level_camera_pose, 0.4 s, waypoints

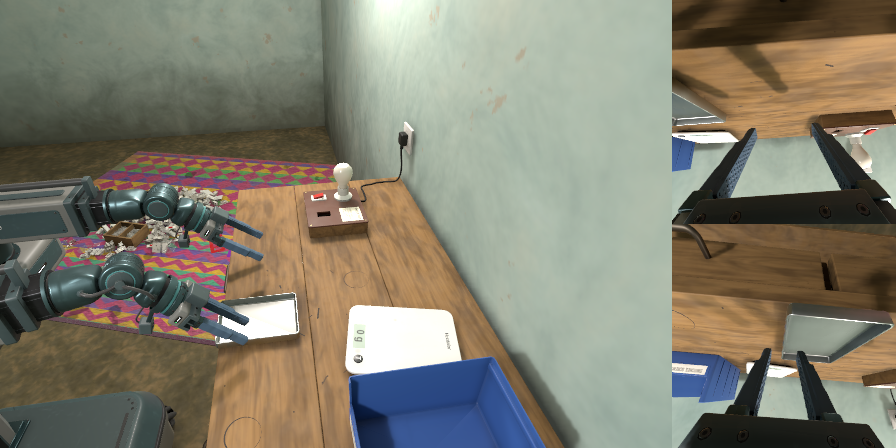R -195 597 507, 71 69 10, -14 0 99, 36. L -202 577 753, 78 61 13, -17 1 99, 80. Camera 648, -1 57 82, 100 2 0
R451649377571569510486500599036 L449644438578561513483501599080

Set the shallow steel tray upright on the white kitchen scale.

R458656377559580508486501599036 L449645438
